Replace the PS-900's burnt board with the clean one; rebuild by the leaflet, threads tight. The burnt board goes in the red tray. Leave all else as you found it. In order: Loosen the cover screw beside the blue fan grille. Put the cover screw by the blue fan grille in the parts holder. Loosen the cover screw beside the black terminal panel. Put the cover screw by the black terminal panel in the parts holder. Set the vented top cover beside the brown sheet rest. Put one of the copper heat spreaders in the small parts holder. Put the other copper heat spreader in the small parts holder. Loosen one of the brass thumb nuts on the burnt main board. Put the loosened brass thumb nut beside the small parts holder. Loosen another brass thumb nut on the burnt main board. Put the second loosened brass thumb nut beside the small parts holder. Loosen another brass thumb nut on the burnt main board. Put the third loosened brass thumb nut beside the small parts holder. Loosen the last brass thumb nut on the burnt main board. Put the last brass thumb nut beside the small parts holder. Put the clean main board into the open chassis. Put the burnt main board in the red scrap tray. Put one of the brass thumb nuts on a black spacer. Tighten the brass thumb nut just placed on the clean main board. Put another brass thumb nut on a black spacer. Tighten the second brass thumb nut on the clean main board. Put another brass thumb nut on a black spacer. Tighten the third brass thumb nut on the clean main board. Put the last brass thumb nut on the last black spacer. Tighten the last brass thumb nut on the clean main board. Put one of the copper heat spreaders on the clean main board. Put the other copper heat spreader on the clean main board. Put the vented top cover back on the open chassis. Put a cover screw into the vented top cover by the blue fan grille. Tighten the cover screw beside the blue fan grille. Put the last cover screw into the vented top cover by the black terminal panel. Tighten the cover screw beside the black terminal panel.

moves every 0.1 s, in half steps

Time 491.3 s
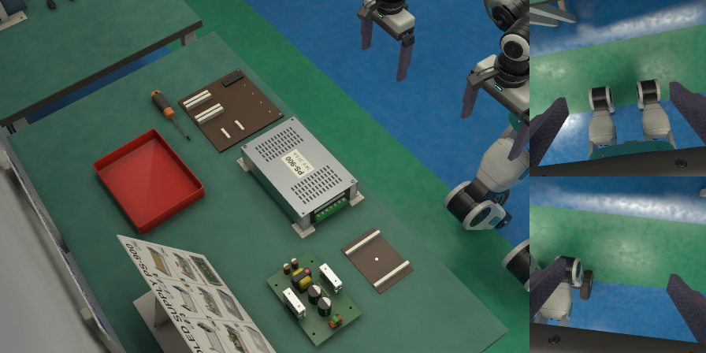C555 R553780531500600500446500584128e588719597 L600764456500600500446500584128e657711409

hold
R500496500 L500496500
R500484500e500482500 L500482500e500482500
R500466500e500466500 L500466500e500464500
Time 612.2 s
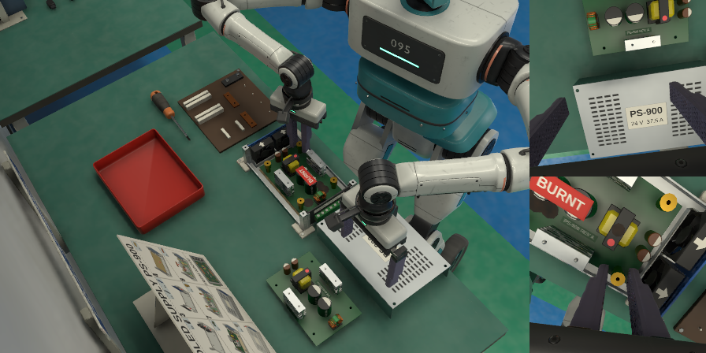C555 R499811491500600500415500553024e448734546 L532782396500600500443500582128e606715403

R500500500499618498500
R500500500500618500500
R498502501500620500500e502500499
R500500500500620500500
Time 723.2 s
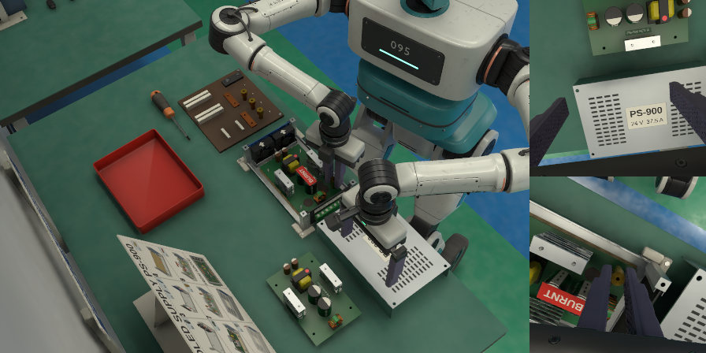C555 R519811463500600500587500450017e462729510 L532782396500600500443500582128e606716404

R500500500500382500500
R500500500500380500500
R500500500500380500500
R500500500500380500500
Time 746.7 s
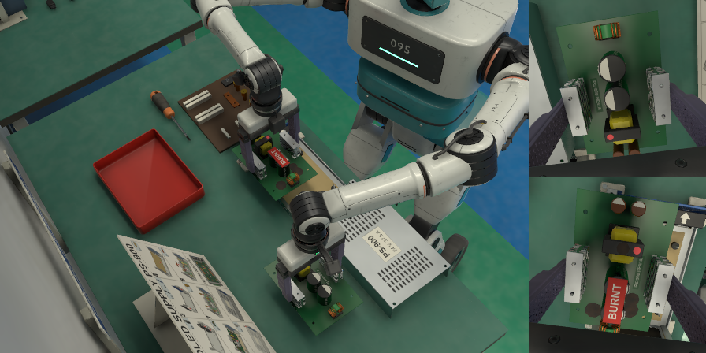C555 R483792471500600500582500557116e450725539 L503797391500600500418500443116e575723413

R399500508e492504542 L500468549
R399496508498500501500e495504534 L500480576
R399498508e496506524 L498490595
R399500508e497508517 L499496604
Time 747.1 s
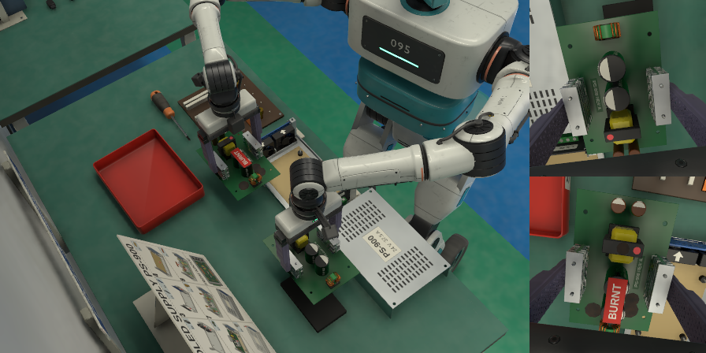C555 R460793472501600500581500558116e449726546 L502794407500600500418500443116e577718413

R399498508501498502500e498506510 L499496604
R399496508e499504503 L499496604
R398498507e500504500 L499496604
R398502507e500506491 L499496604
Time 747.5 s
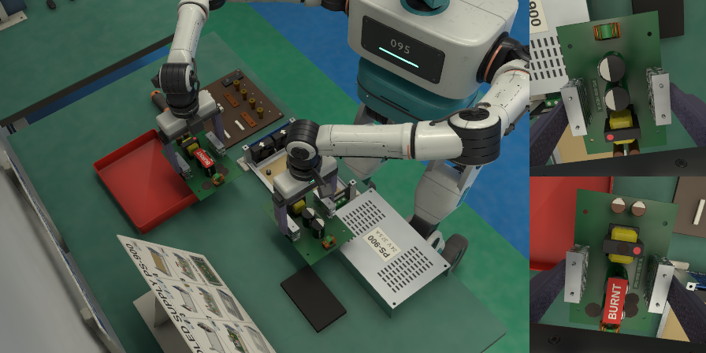C555 R435794473501600500581499559116e448728547 L501794432500600500418500443116e575713417

R400504506499500503500e501508484 L499496606
R402508505499498503500e503508474 L499496604
R403508504e504508464 L498496599
R412506504e506508459 L498496590
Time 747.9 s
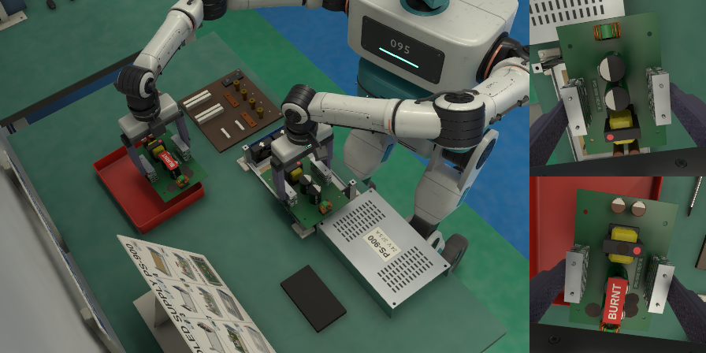C555 R416796474501600500580499560116e449730541 L500794451500600500418500443116e568710423

R426506504e508510458 L500496580
R445512501e508510458 L499498565
R464518500e506508468 L500498549
R483512497 L500498527
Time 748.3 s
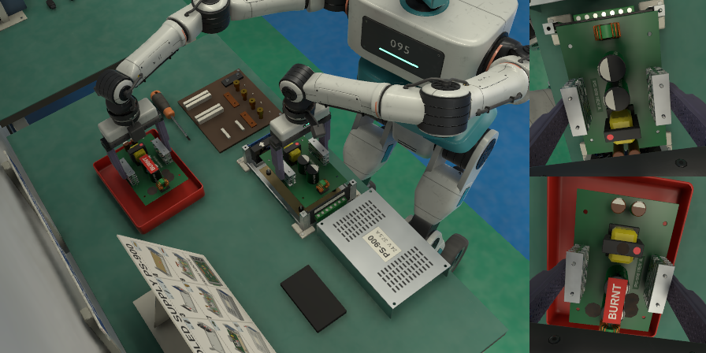C555 R403800475501600500580499559116e451733533 L500794466500600500418500443116e563709429

hold
hold
hold
R500494500
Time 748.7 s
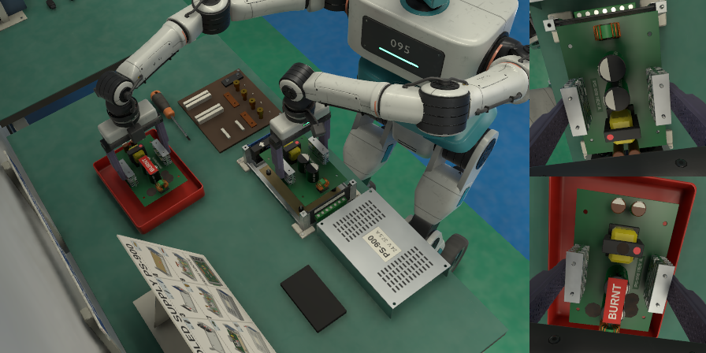C555 R402801475500600500580500559116e451733532 L500794467500600500418500443116e563709429

hold
R502508499 L499502507
R504534498 L492514520
R503550501 L491528522
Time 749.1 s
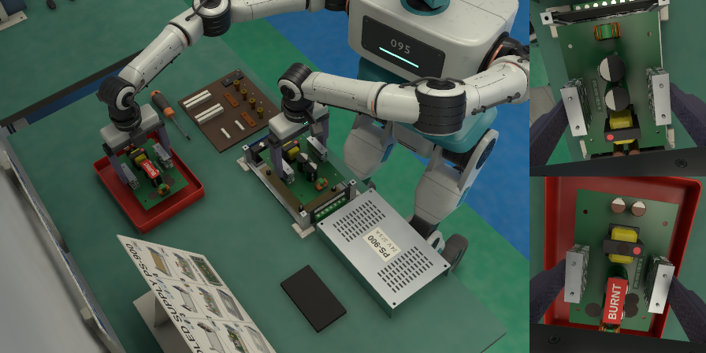C555 R402804475500600500580500559116e451734532 L499796469500600500418500443116e561710431

R501548502 L495534512
R503536501 L501536502
R502524499 L502534499e493510504
R500512500 L503532501
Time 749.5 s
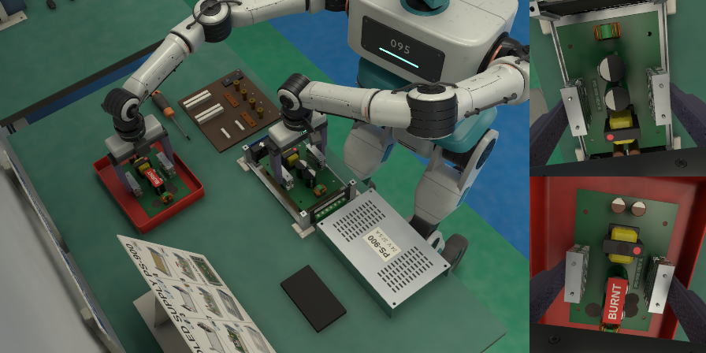C555 R402814475500600500580500560116e451739532 L498806470500600500418500443116e559714432

L501524502
L501520502
L500514500
L501512502
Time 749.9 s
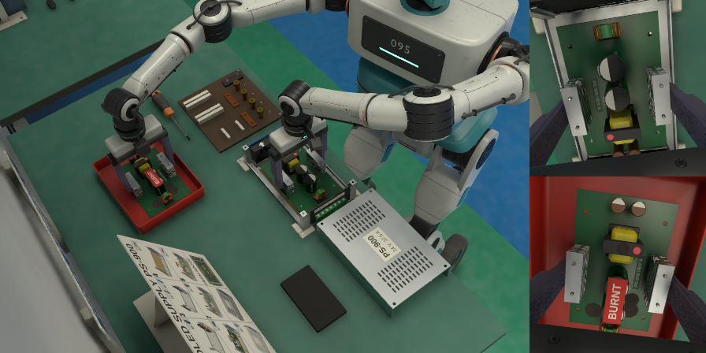C555 R403814475500600500580500559116e451739532 L498810470500600500418500443116e557716432

L500510500
L500506500
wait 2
R500504500500500500512 L500504500500500500512
hold
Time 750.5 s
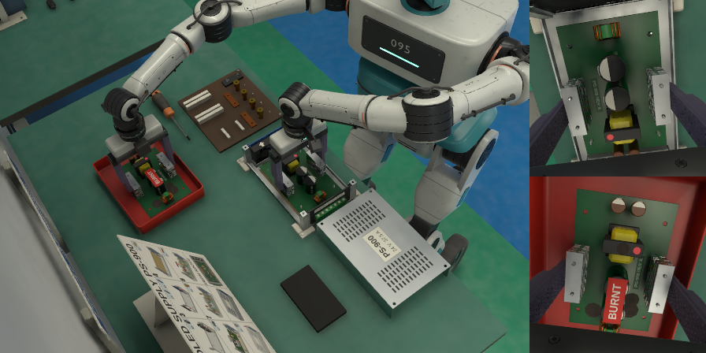C555 R403814475500600500580500560116e451739532 L498812470500600500418500443116e557717432

hold
hold
hold
hold
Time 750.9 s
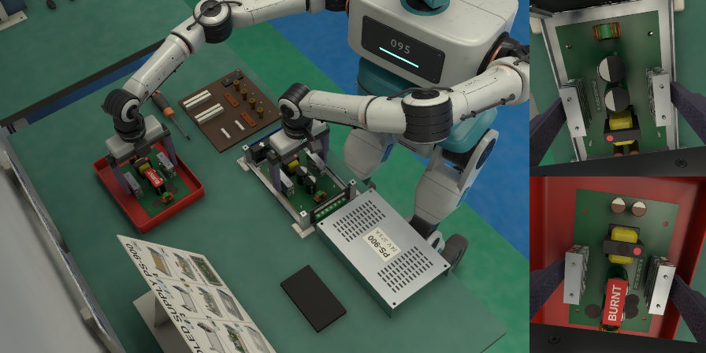C555 R403815475500600500580500560128e451739532 L498812470500600500418500443128e557717432

R500482500 L502482499
R500452500 L500452500
R510438506500496500460 L503434496500502500500
R527444518500486500460 L507432487500508500500
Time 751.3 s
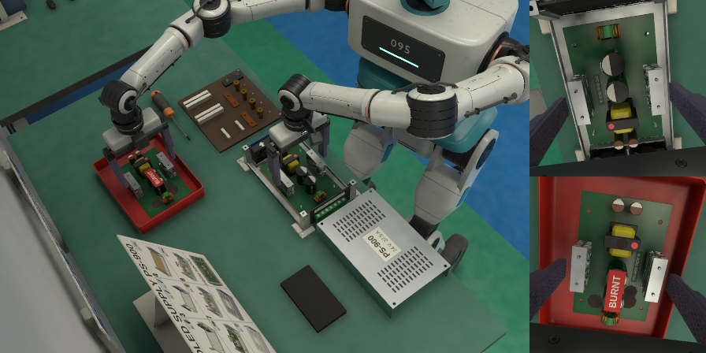C555 R403806475500600499580500561128e450735534 L499803470500600500417500444128e559713431

R548462534500474500460 L514442466500522500500
R572480549500458500500 L526458436499540498500
R585492558502448499460 L536472415499552498500
R591494560501446497460 L540480406500556500500
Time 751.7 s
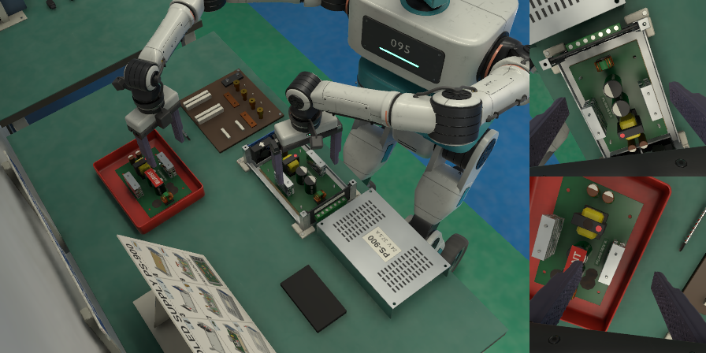C555 R415801483499600499563501577088e448732554 L503794460500600500407500463128e569710423

R591494561501446497460 L540482406500556500500
R589494561501446497460 L540482406499556498500e562502455
R591496560501444497460 L540482406499554498500
R591496560503444496471 L540482406499554498500
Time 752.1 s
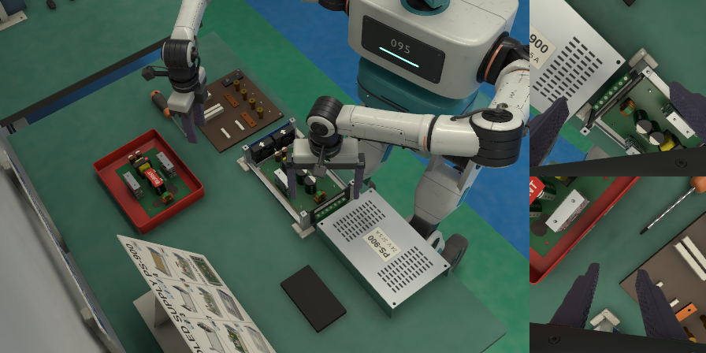C555 R436800498499600499522502598039e450733573 L513789437500600500400500509128e584711412

R591498560503446496500 L540484406499556498500
R589500561501446497500 L538484407499556498500
R589500561501444497500 L539482409499556498500
R589500561504444498500 L539482409498554501500
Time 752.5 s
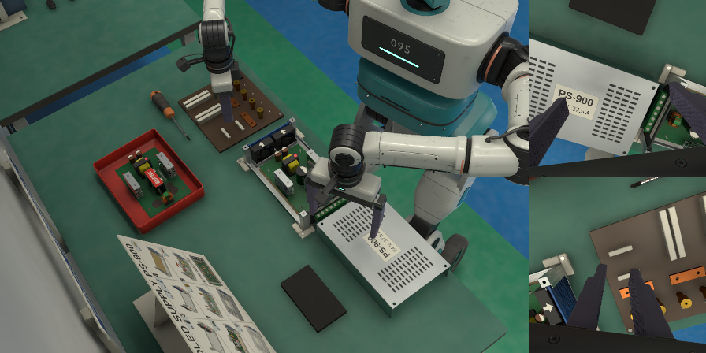C555 R455799512499600499481501598028e455735588 L522786417500600501413500549128e596715406

R584504556504448498500 L536484412498550501500e545504486
R574510550501454497500 L533486423499546498500
R555522537501462497500 L528488435499540498500
R533536521501472497500 L522490446498532501500
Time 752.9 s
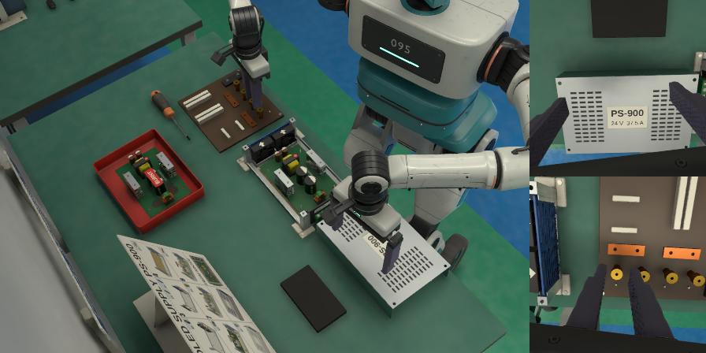C555 R471801523499600499449500586028e460737598 L530782400500600501435499576128e605716403

R515534508501484497500 L515494463497520499500
R506516504502494499500 L506498486499508498500
R501504502
hold
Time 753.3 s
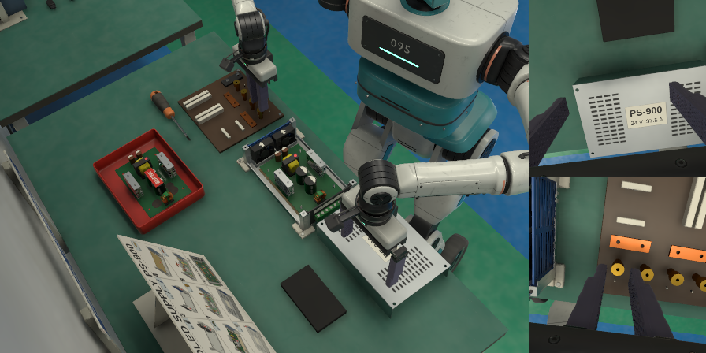C555 R473806524500600500443500582028e461738598 L532782396500600500443500582128e606717403

hold
R500516500
R497532499
R497534499
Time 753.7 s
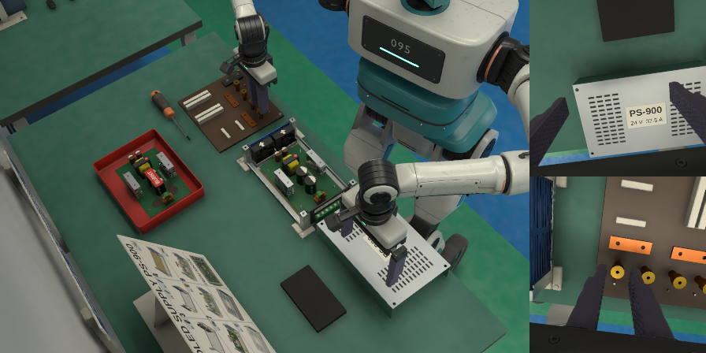C555 R472809524500600500443500582028e460738598 L532782396500600500443500582128e606717403

R500528500500500500471
R500516500
R500506500
hold
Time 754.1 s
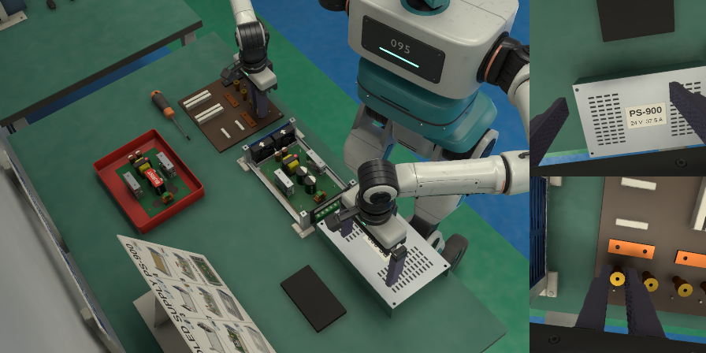C555 R472813524500600500443500582017e460739598 L532782396500600500442500582128e606717403

hold
hold
R499496498500498500500
R497470495500492500500
R491442487500484500500
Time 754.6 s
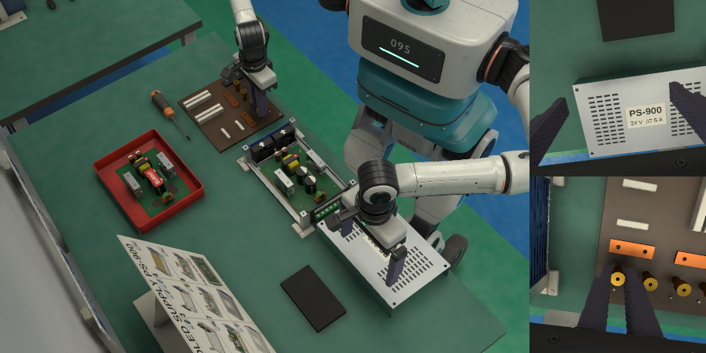C555 R472811523500600500441500581016e460739597 L532782396500600500442500582128e606717403

R475436463500468500500e481482467
R458446438500456500500e466474441
R447458421500452500500e461474423
R450468413500452500500e464474415
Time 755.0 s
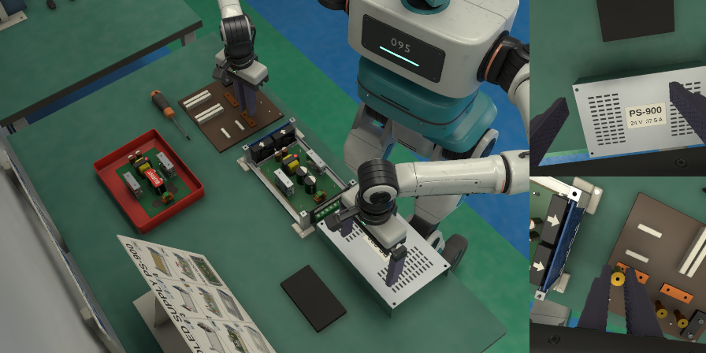C555 R466800514500600500423500563016e454734586 L532782396500600500443500582128e606717403

R462474407500450500500
R480478407499450503500
R526488422498452501500
R569496445498452501500
